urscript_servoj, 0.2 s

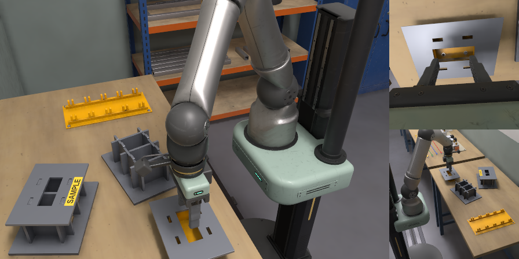R joints -10 22 33 109 -15 53 50, 413 280 90, 0 0 -100, -1 -100 0, 56. Torso joints 489. Base. Camera 596 795 696, -29 -76 -59, -93 36 0
servoj([-0.1742, 0.3820, 0.5714, 1.9063, -0.2568, 0.9235, 0.8744])
rq_move(126)
set_torso([0.489])
set_base([0.000, 0.000, 0.0000])

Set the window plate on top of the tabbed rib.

servoj([-0.1885, 0.4106, 0.5561, 1.9278, -0.2791, 0.8763, 0.8924])
